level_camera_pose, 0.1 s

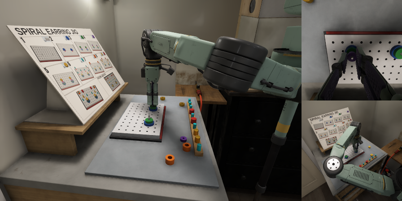R 8 267 659, 0 100 0, -14 0 -99, 19. Base. Camera 345, 0 38 92, 100 1 0
R502567415500600500486500401019 B500500500

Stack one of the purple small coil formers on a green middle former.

R502569415500600500486500401000
